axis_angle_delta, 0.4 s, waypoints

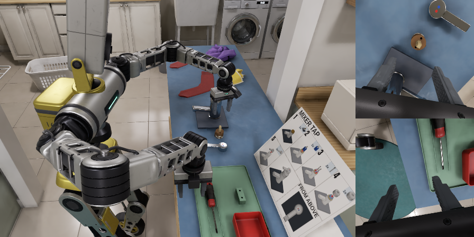R 406 -157 181, 1 0 -100, 97 25 1, 58. L 478 350 150, 0 0 -100, -87 -50 0, 62. Base. Camera 456 -671 882, -14 77 -62, 98 18 0

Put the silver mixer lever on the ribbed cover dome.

right position: 0.0 0.0 0.0; rotation: 0.71 0.68 -0.19 0.5
left position: 1.6 -7.0 -4.8; rotation: 0.00 0.00 1.00 47.3
base: 0.0 0.0 0.0
